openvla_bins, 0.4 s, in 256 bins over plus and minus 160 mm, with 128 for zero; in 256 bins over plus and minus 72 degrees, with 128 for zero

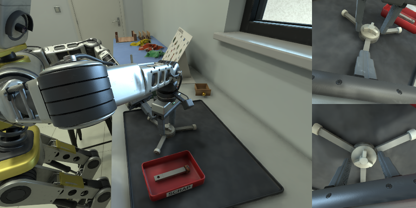R 40 81 575, 4 84 54, -57 46 -68, 58. L -15 48 638, 61 75 -25, -72 40 -57, 0. Base. Camera 414, -4 -84 -53

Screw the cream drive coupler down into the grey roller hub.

129 129 126 124 54 81 135 128 128 128 128 128 128 0 128 128 128
